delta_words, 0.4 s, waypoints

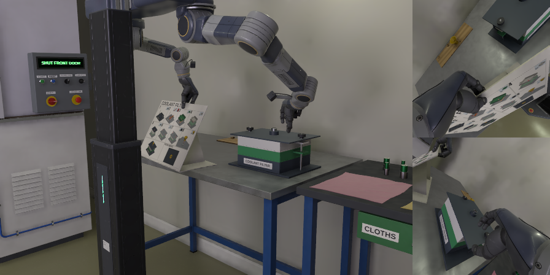R 298 199 1400, 0 91 42, -1 -42 91, 45, tips 14 16 124, 24 77 125, 6 76 125, -10 40 66, -22 39 60. L -101 160 1746, -37 90 -24, -75 -44 -49, 0, tips 16 -41 123, 23 -53 125, 7 -52 124, -10 -42 56, -22 -41 51. Base. Camera 1270, 0 17 99, 100 1 0

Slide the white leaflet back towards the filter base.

R right 0 open 1t500499500i500500500m500500500r500501499l500500500 L right 18 up 5 away 17 ccw 3 open 1t505465480i496519491m498517489r500500500l500500500 B500500500
